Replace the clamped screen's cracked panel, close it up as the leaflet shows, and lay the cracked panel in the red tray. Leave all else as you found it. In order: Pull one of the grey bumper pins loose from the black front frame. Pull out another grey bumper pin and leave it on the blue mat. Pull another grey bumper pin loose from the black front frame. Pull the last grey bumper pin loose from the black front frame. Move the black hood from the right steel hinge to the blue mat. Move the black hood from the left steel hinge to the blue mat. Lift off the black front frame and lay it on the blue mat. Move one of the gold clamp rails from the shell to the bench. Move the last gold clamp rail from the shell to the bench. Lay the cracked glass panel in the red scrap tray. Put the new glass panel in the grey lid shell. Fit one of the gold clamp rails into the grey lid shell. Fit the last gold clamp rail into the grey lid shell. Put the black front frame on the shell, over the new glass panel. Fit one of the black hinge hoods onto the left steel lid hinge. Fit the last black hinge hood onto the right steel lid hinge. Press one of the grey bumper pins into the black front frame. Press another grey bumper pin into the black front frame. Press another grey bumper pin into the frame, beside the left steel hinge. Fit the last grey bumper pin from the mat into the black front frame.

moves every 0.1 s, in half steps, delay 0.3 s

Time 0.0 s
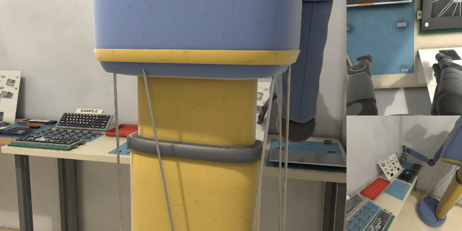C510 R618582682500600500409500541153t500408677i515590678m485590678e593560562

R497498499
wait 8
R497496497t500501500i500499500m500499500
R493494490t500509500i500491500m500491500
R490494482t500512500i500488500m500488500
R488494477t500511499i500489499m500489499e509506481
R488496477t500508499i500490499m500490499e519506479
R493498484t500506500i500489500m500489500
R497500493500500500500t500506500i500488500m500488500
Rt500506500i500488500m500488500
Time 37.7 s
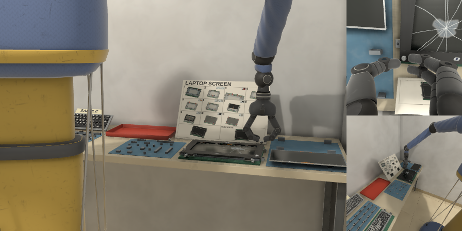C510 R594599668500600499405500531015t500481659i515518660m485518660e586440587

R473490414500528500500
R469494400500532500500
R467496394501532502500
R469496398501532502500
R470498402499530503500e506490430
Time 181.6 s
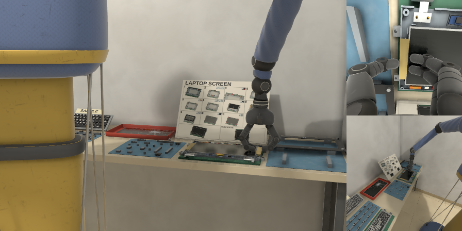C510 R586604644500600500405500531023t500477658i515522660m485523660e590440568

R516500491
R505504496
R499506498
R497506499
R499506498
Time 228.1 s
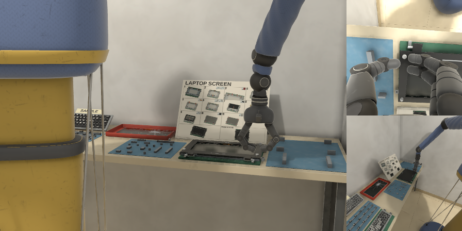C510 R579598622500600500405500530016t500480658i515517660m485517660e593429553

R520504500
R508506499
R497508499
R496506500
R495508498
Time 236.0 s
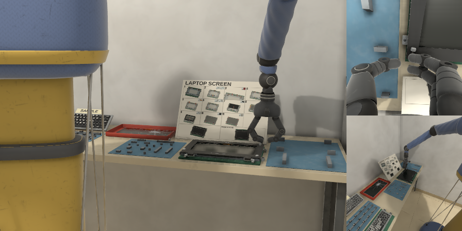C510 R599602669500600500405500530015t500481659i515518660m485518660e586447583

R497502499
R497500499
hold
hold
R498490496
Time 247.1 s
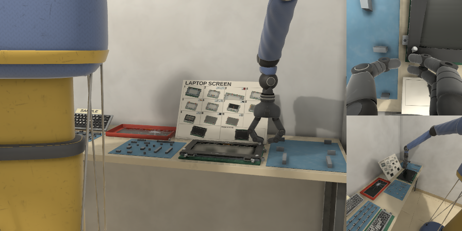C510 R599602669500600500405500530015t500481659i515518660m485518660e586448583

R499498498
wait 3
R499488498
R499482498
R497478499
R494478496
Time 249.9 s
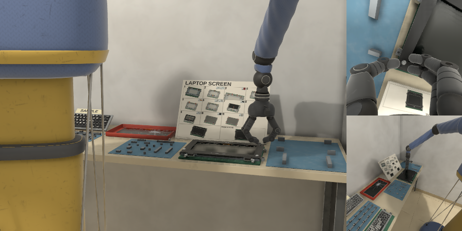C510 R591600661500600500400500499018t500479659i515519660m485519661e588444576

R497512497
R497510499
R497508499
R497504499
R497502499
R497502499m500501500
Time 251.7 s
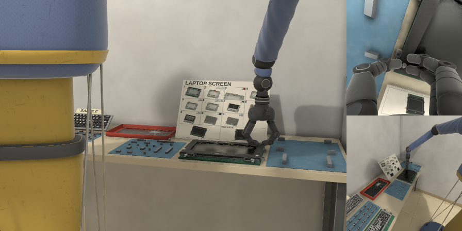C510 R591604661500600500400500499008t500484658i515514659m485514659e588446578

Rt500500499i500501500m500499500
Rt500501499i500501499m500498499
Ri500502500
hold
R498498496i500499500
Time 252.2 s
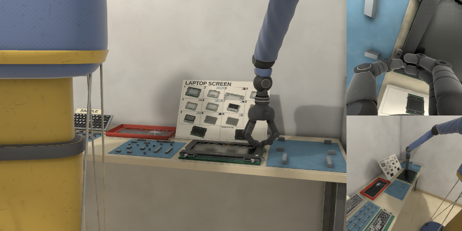C510 R591603661500600500400500499002t500486658i515508660m485512660e588446578

R498496496
R497494499
R497492499
R497492499
hold
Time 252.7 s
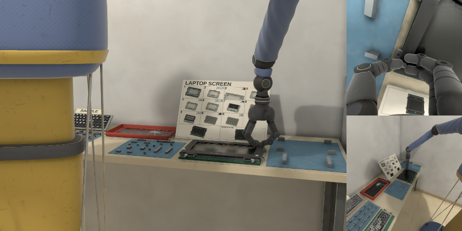C510 R591604661500600500400500499002t500486658i515509659m485512660e588445578

hold
hold
R500496500492500506500
R502494504483500512500e482522554
R501494508480500513500
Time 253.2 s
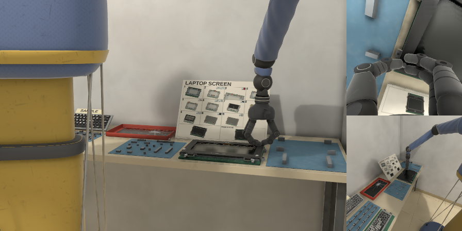C510 R591603661500600500400500499002t500486658i515509659m485512660e588445578

R502492510479500511500
R502494504477500512500
R502494504481500511500
R499496503488500507500
R497498499
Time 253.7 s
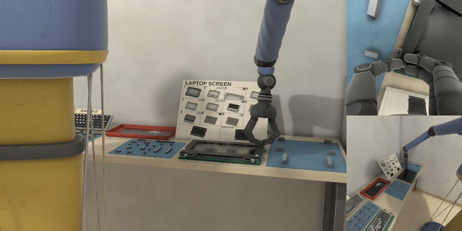C510 R592602662490598485400490500002t500486658i515509659m485512660e584449587

R498500495
R498500496
hold
hold
hold
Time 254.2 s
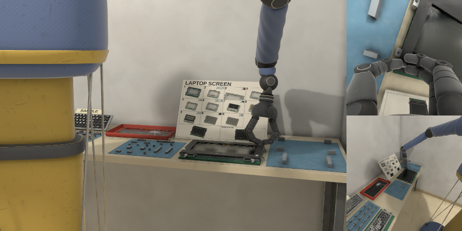C510 R592602663486597478401486501002t500486658i515509659m485512660e581453595

Rm500499500
Rt500499500m500500501
Rt500498500i500502500m500502500
Rt500497500i500503500m500503500
Rt500496500i500505500m500505500
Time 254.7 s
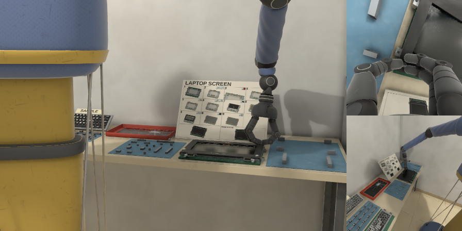C510 R592603663486597478401486501002t500486658i515509659m485512660e580453596

Rt500496500i500507500m500506500
Ri500506501m500506501
Rt500497501i500505501m500503501
Rm500501500
hold
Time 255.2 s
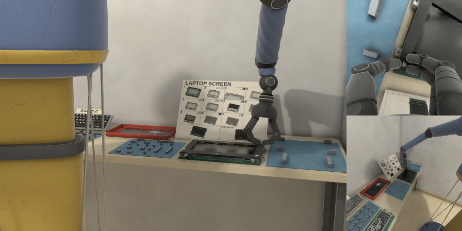C510 R592603663486597478401486501012t500481658i515515659m485517660e580453596

R498496496
R498494496
R498488496
R497484499
R497482499t500501500
R497480497
R498482496502502499500m500499500
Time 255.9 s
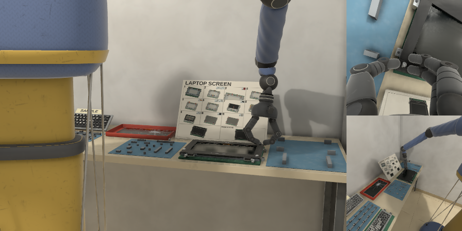C510 R592602663486597478401486501017t500479659i515518660m485519660e581453595

R500488500503504497500
R499494503505510496500
R499496507509516492500
R504496509514520487500
R504496509517526484500
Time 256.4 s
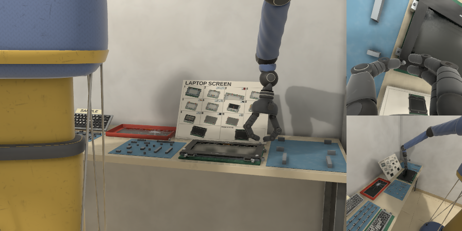C510 R592599663487597480401487502016t500480659i515518660m485518660e582451593

R502494510518526486500
R500494511517524488500
R500494511513520490500
R501496506510514493500
R499496503507506495500
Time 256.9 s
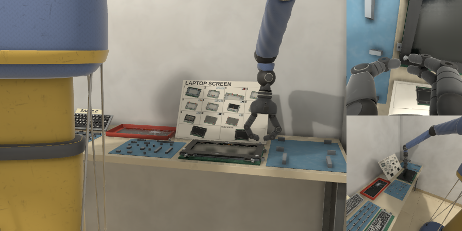C510 R593599666494599491402496518016t500480659i515518660m485518660e585447585

hold
hold
hold
R506500478
R511504465
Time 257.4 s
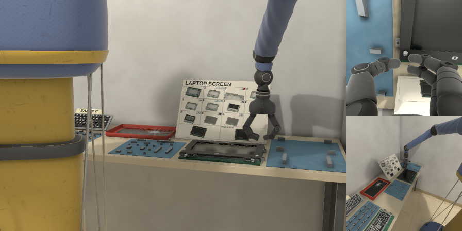C510 R594598668500600500405500530016t500480659i515518660m485518660e587446581

R511508469
R501510487
R497510499
R498508501
R501504502
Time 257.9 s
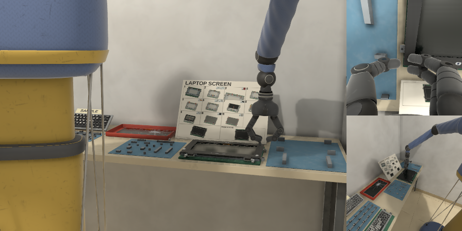C510 R596600663500600500405500530016t500480659i515518660m485518660e588445578

R501498502
R501496502
R501496502i500499500
R501496502
R500496504
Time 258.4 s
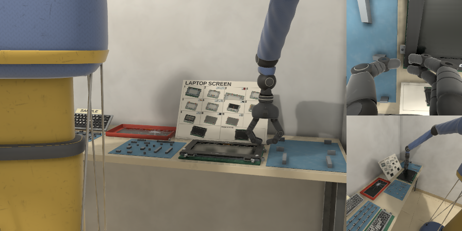C510 R596602664500600500405500530016t500480659i515519660m485518660e587446579

hold
R500496504i500500501
R501494502
R500492500
R498490501
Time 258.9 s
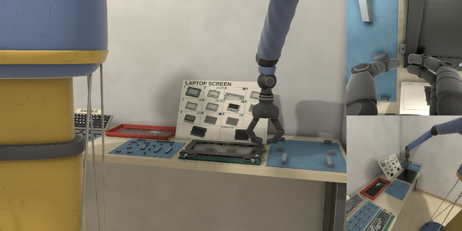C510 R596602664500600500404500530015t500480659i515517659m485518660e587446580

R496486502i500501501
R487482510i500501501
R480482520
R483488516
Ri500500499
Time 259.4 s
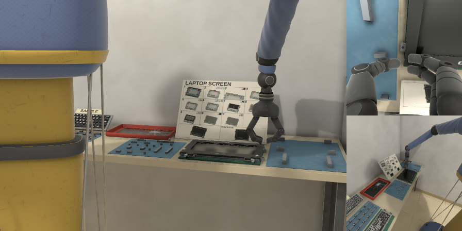C510 R596600665500600500405500530015t500480659i515518660m485518660e587446579

R499496498
hold
R501496497
R512498497
R521498498
R517502499
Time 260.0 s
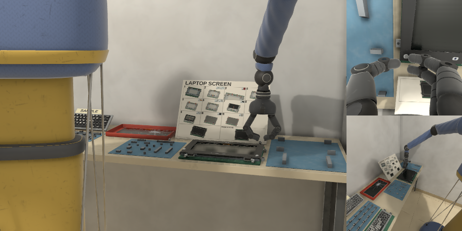C510 R594599668500600500405500530015t500480659i515518660m485518660e587446581

R506504499
R499504498
R497504497
hold
R499500498i500501501
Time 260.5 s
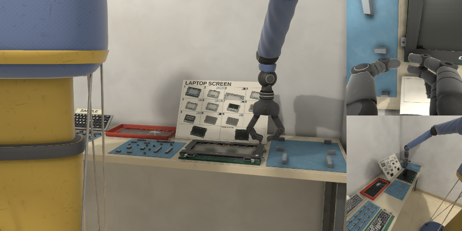C510 R598600668500600500405500530015t500480659i515518660m485518660e587447581

Ri500501502
hold
R499498498
R500498500i500502503
hold
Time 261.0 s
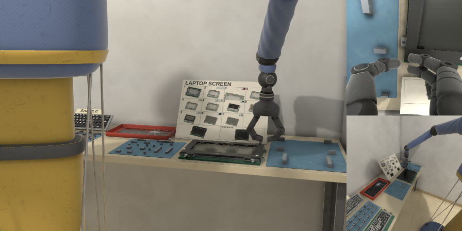C510 R598600668500600500405500530015t500480659i515517659m485518660e587447582

R499500498
R499502498i500503502
R499504498
R498506496
R498506496
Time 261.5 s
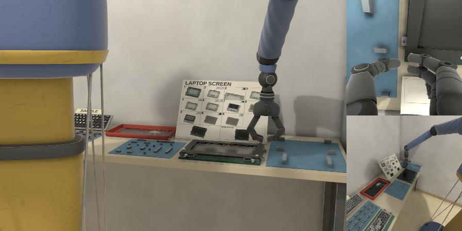C510 R598600668500600500405500530015t500480659i515517660m485518660e586447582

R498508496i500504503
R498508496
R497508497
R496506495i500505504
R498506495
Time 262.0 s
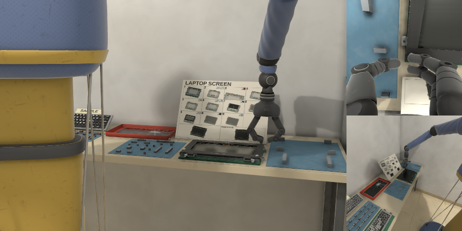C510 R598601668500600500405500530015t500480659i515517659m485518660e586448582

hold
Ri500506505
hold
Ri500506505
R496504495
R496494495i500507506
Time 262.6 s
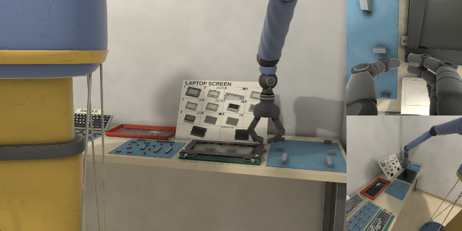C510 R598602669500600500405500530015t500480659i515517659m485518660e586448583

R495484493
R483474490
R464468487i500504502
R437468482i500497497
R417476475i500495496
R399486470
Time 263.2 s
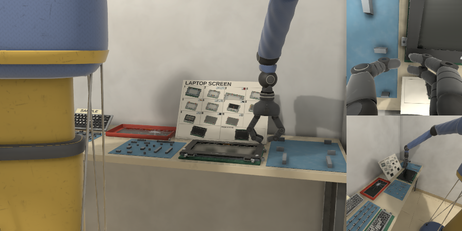C510 R598600668500600500405500530017t500480659i515522664m485518660e587447581

R392494467
R390498467i500499499e500494504
R388498468e498502505
R385496467e498502510
R386498463e496512511
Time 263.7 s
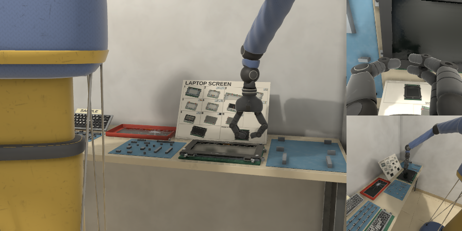C510 R576595662501600500405501530016t500480659i515519661m485518660e589443576

R391496469e496510515
R389498466e495514518
R388496468
R390498467
R392498468
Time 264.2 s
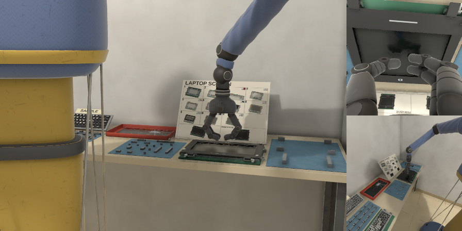C510 R547595654501600500405501530016t500480659i515518660m485518660e588444577

R402498471
R420502476
R442506482
R465512489
R484514494
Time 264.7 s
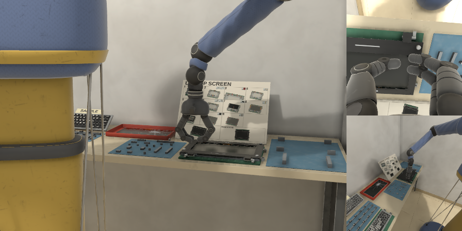C510 R520595646501600500405501530016t500480659i515518660m485518660e585449584

hold
R499500498
R499498498
hold
hold
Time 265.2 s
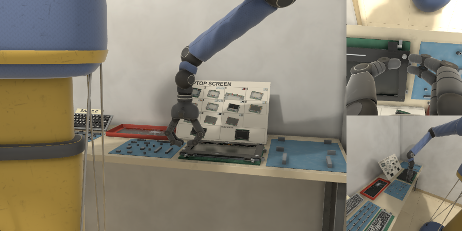C510 R512598644501600500405501530016t500480659i515518660m485518660e583453588

hold
R515498500
R529500501
R523502499
R508506499
R499508498
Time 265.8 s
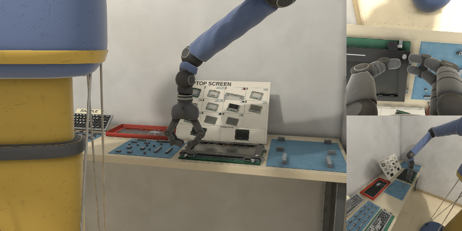C510 R513599644500600500405500530016t500480659i515518660m485518660e584453588

R496508500
R496508500
R495510498
R497512497i500501502
R498512496e497502508
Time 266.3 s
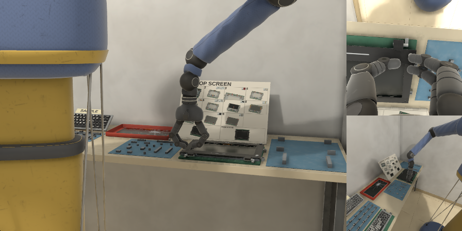C510 R516601644500600500405500530015t500480659i515518659m485518660e584453587

R499508498i500502503
Ri500503504
hold
Ri500504505
Ri500505505
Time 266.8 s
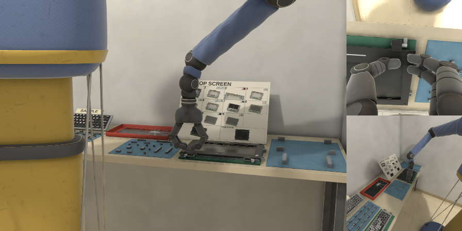C510 R515602644500600500405500530014t500480659i515516657m485518660e583453588

R498502496i500505506
R498492496i500506506
R498484496t500499500i500507506m500501500
R496480502500498500500i500507505
R495480504500492500500i500504502
R493484509500482500500i500498498
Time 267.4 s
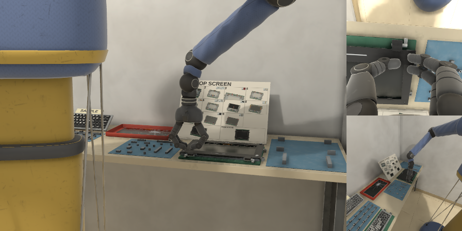C510 R515601644500600500405500530015t500480659i515518661m485518660e584453588

R490490513502474499500i500497496
R490494517502466499500i500497497
R489494520499462498500
R490494522499462498500
R489494524500462500500
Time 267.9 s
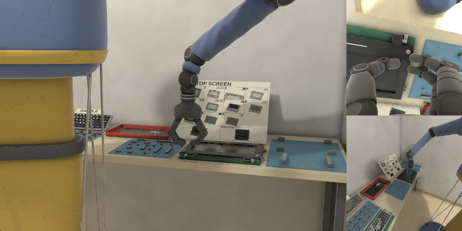C510 R514598647500600500402500519018t500479659i515521662m485519660e584452588

R490494522500462500500
R487492521500460500500
R487492521502460499500
R490494522502460499500e490500522
R491494524500460500500
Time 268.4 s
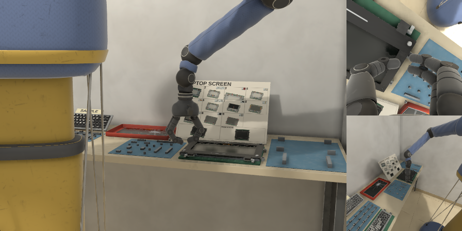C510 R512598653500600500402500480018t500479659i515520661m485519660e582454593

R491494524500462500500
R488494523500462500500
R487494521502462499500
R490492522502460499500
R491494519499460498500
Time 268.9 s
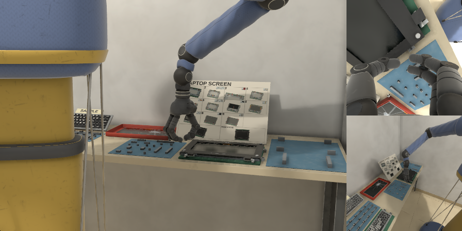C510 R509597659500600500415500447018t500479659i515520661m485519660e579454598

R490494522499462498500
R488494523500462500500
R491494524502462499500
R490494522502462499500
R490496522500460500500
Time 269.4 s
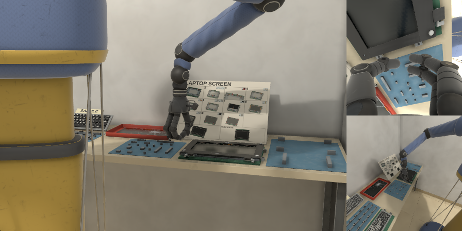C510 R507596666500600500439500421018t500479659i515520661m485519660e577456603

R490496522500460500500e488498523
R490496522500462500500
R491494524502462499500
R492496521500460500500
R492496521500460500500
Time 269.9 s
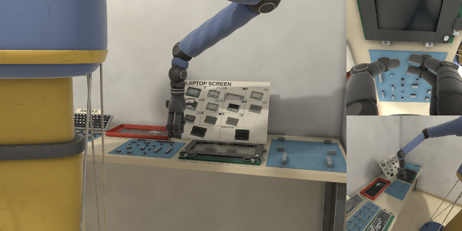C510 R505595672500600500471500404018t500479659i515520661m485519660e574456608

R492496521502462499500
R493498523502462499500
R493498523500460500500
R492498521500460500500
R493496523502460499500
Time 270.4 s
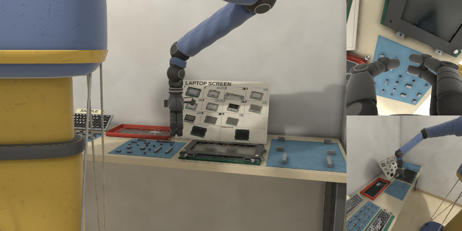C510 R503595678500600500503500400018t500479659i515520661m485519660e571456613

R493496523502462499500e487496521
R493498523500462500500
R493498523500462500500
R494500520500460500500
R494498522502460499500
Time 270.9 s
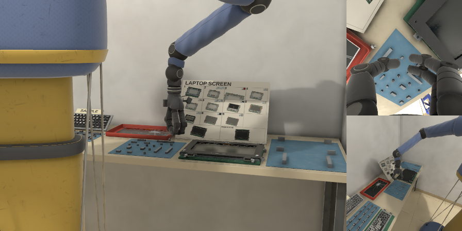C510 R502595685500600500541500409018t500479659i515520661m485519660e568456618

R494498522502462499500
R494498522502462499500
R494500522500460500500
R494500522500460500500
R493498523500460500500
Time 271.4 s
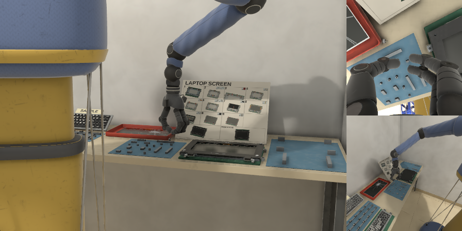C510 R501596691500600500570500429018t500479659i515520661m485519660e565456622

R493498523502462499500e483494525
R494498522502462499500
R494498522502462499500
R494498522500462500500
R493500523500460500500
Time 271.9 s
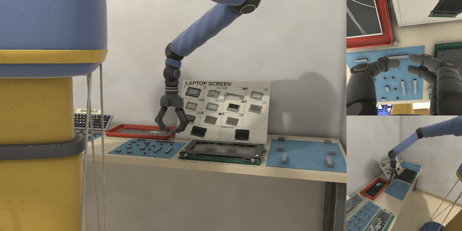C510 R499597698500600500591500458018t500479659i515520661m485519660e561455628

R494500522500460500500
R495500519502462499500
R495498513502466499500
R495500509501470497500
R497508508500476500500
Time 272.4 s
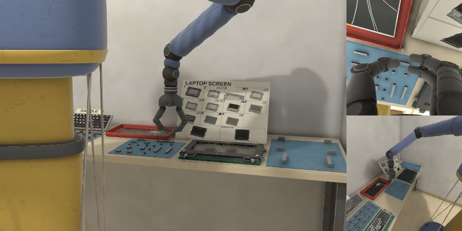C510 R499598704500600500600500492018t500479659i515520661m485519660e558454633

R497518508500480500500
R497520503500484500500
R496514502502490499500
R499506498502496499500
hold
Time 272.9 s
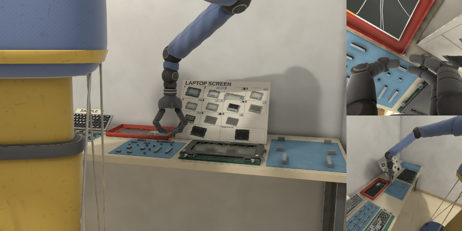C510 R498601707500600500599500517018t500479659i515520661m485519660e555455636

hold
R499496498500500500500
R499498498
R500508496500504504500
R502518495500506509500
